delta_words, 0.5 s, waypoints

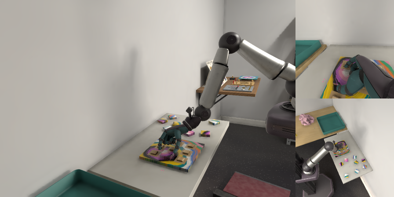R 63 476 842, -37 72 -59, -85 0 53, 40, tips 15 9 124, 15 84 125, 6 44 68, -10 41 60, -22 40 55. Camera 524, -2 26 96, 100 6 0

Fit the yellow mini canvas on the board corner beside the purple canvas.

R right 42 up 15 away 158 tipnear 5 cw 31 tipleft 5 open 1t500500500i500500500m500500506r500499505l500499504
